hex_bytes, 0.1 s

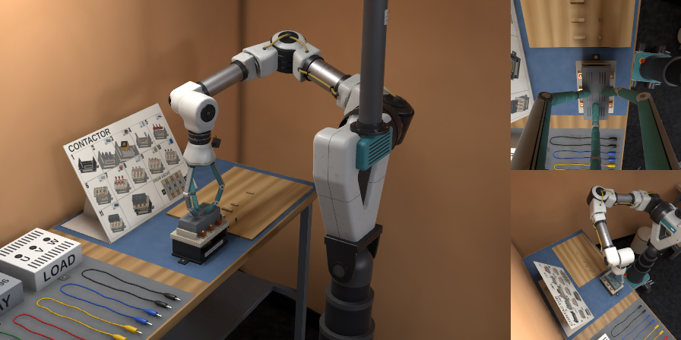R -133 941 1765, -1 100 0, 50 1 -87, 24, tips 0 -19 198, 17 9 198, -16 9 198. Base. Camera 1886, 1 42 91, 100 -2 0

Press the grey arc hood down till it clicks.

7FC7FE7BA800800800A948007E38018198128087E08138017FC800801
